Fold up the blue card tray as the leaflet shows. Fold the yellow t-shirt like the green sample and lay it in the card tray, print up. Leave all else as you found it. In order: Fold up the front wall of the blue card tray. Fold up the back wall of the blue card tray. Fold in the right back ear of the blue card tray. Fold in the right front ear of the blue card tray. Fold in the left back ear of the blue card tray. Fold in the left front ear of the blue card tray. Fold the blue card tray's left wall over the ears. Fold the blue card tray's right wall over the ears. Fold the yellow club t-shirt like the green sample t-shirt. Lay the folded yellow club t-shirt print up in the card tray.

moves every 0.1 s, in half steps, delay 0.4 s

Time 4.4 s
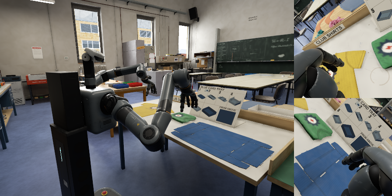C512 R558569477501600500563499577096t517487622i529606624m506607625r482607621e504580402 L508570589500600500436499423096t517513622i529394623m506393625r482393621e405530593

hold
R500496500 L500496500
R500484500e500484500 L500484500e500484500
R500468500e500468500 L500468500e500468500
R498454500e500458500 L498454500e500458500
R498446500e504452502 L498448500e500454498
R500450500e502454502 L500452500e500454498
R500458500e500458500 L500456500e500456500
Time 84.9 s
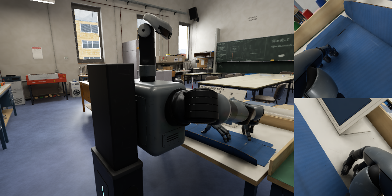C512 R665625491497600493541507591069t508471613i526569608m506544575r487540567e597557410 L608626487502600499437502578096t516537606i532370606m506369607r479369604e506570514

R498506496t500501501
R497506494
R497506494t500501501 Lt500497503
R498506496
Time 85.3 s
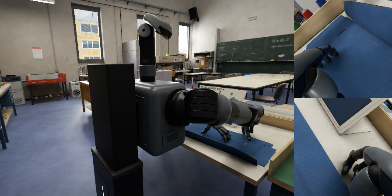C512 R664625491497600493541507591071t508469611i526569608m506544575r487540567e599558407 L608626487502600499437502578096t517537606i532370606m506369607r479369604e506570514

R498506496
R496506496
R496502496 Lt500497503
R496498498
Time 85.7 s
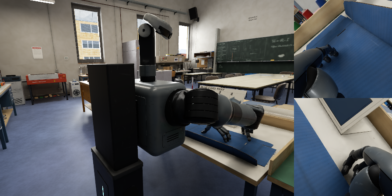C512 R663625490497600493541507591070t508471613i526571609m506544575r487540567e602559402 L608626487502600499437502578096t517537606i532370606m506369607r479369604e506570514

R496496500
R498492502 Lm500509506
R496490502
R496488500
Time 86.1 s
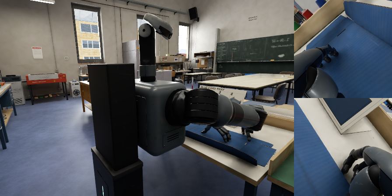C512 R663624489497600493542507591071t508471613i526574610m506544575r487540567e603559400 L608626487502600499437502578096t517537606i532370606m506369607r479369604e506570514

R496488498
R496486498
R500484496 Lt499496503
R498486496
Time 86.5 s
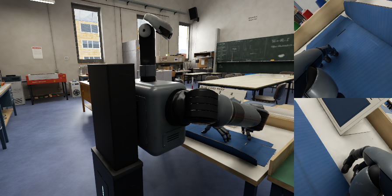C512 R662622489497600493542508590072t508471613i526575611m506544575r487540567e604559398 L608626487502600499437503578096t517537606i532370606m506369607r479369604e506570514

R496488496
R495488494
R495488494
R495488492
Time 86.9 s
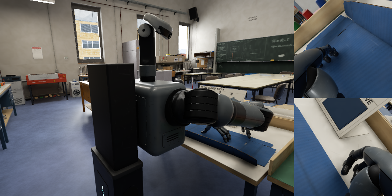C512 R661619488497600493541508591069t508471613i526570609m506544575r487540567e605558395 L608626487502600499437503578096t517537606i532370606m506369608r479369604e506570514

R493490493 Lm500510505
R495492492 Lt500496503
R498498496
hold
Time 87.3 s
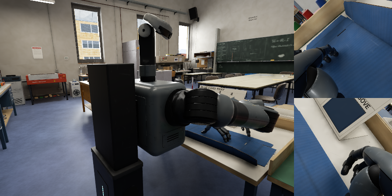C512 R659615487497600493541508591069t508471613i526570609m506544575r487540567e607557391 L608626487502600499437503578096t517537606i532370606m506369608r479369604e506570514

hold
hold
hold
R502502502
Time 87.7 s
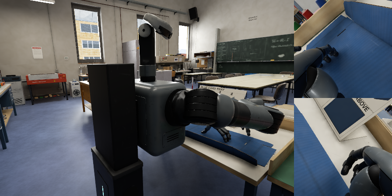C512 R658614485497600493541508591069t508471613i526570609m506544575r487540567e609557388 L608626487502600499437502578096t517537606i532370606m506369607r479369604e506570514

hold
R504502502e504502498 L496522502e502510500
Re506508495 Le502518504
Re506516495 Le500522504
Re506518495 Le502524504
Re506520495 Le502526504
R502502502e504522498 Le500528504
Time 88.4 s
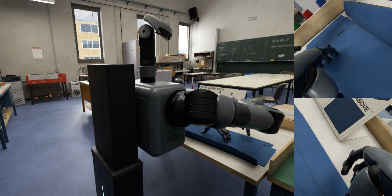C512 R658613485497600493541508591069t508471613i526570609m506544575r487540567e609557388 L608626487502600499437502578096t517537606i532370606m506369607r479369604e506570514

R502502504e504522500 Le502526504
Re504520500 Le502526504
Re504518500 Le502524502
R502504502e502514500 L496524502e502518500
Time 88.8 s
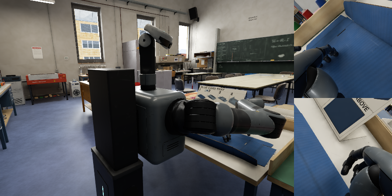C512 R658614485497600493541508591069t508471613i526570609m506544575r487540567e610561387 L608626487502600499437502578096t517537606i532370606m506369607r479369604e505575516

Re500508500 Lt500496503e502512500
R502504502 Lt500496504
hold
hold
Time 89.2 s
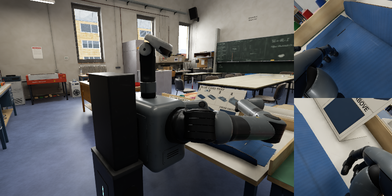C512 R658613485497600493541508591069t508471613i526570609m506544575r487540567e611565386 L607626487502600499437502578096t517537606i532370606m506369607r479369604e505580517

Rt518497500
hold
Rt518497499 L498524500
Rt518497497
Rt518497496
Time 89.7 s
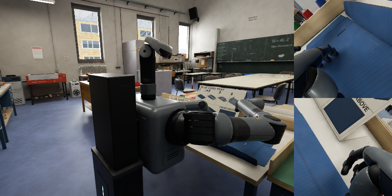C512 R658613485497600493541508591069t508471613i526570609m506544575r487540567e611566386 L607626487502600499437502578096t517537606i532370606m506369607r479369604e505581517

R504504500t518498495
Rt518499494
Rt517500494
Rt517501494
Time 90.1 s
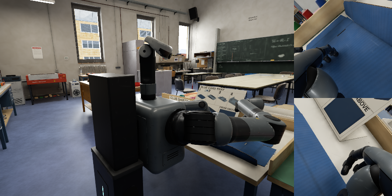C512 R657613485497600493541508591070t531470614i526570609m506544575r487540567e611566386 L607626487502600499437502578096t517537606i532370606m506369607r479369604e505581517

Rt517502493
Rt513501494 Lm500510506
hold
R504504504500498500500 Lt500495504
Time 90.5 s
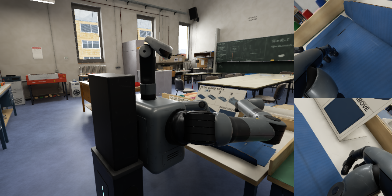C512 R658614485497600493541508591072t552468608i526570609m506544575r487540567e611566386 L608626487502600499437502578096t517537606i532370606m506369607r479369604e505581517

R511512511504490498500
R520518518508480497500
R524524520510476499500
R524522522512476499500
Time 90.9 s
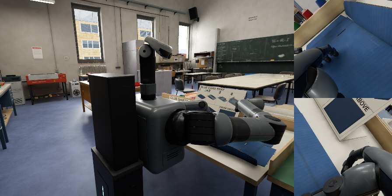C512 R658614485497600493541508591068t573473602i526570609m506544575r487540567e611566386 L608626487502600499437502578096t517537606i532370606m506369607r479369604e505581517

R524522522510476497500
R524522520510476497500
R516524514
R509524507502496500500
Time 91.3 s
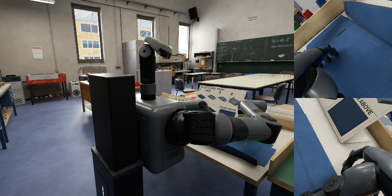C512 R661616488499600497530503595067t574474602i526570609m506544575r487540567e609568390 L608626487502600499437502578096t517537606i532370606m506369607r479369604e505581517

R506522503
R506524501
R504520504
R504514502
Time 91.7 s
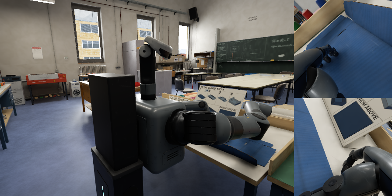C512 R665620492500600503515497599067t574474602i526570609m506544575r487540567e605568399 L608626487502600499437502578096t517537606i532370606m506369607r479369604e505581517

R504510502
R502512502
hold
hold
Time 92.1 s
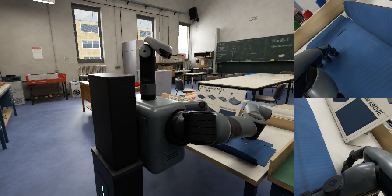C512 R665624492501600503515496599067t574473602i526570609m506544575r487540567e604569402 L608626487502600499437502578096t517537606i532370606m506369607r479369604e505581517

Lm500509505
hold
hold
R502506500
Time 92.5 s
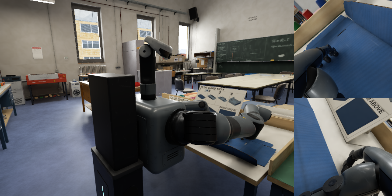C512 R665626492501600504515496599067t574473601i526569609m506544575r487540567e603570403 L607626487502600499437502578096t517537606i532370606m506369607r479369604e505581517

R500506498
R500508498t500497498
R500508498
R500508496
R498508496
R498508496
R498506498 Lt501495504
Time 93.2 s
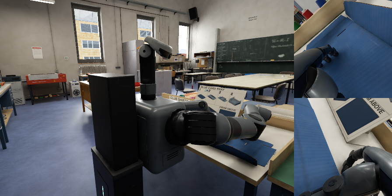C512 R665626492501600504515496599067t574473601i526570609m506544575r487540567e604570401 L608626487502600499437502578096t517537606i532370606m506369607r479369604e505581517

R500506498
R500506496
hold
R500508500
